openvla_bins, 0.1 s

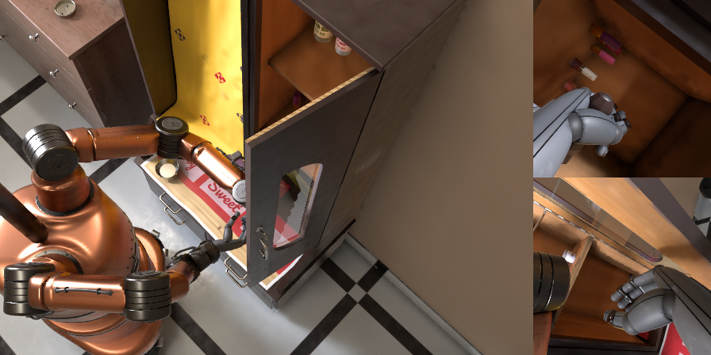R -68 109 1593, 28 -91 30, 85 38 36, 13, tips 12 27 104, 18 52 105, 3 52 105, -11 53 103. L 72 -134 1491, 41 -71 -58, -48 37 -79, 0, tips 18 -53 89, 19 -33 58, 4 -30 57, -7 -22 68. Camera 2425, 3 -39 -92

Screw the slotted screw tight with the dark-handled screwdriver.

128 128 128 128 128 128 40 128 128 128 128 128 128 128 128 128 128 128 128 128 128 127 133 134 128 0 128 128 128 128 128 128 128 128 128 128 128 128
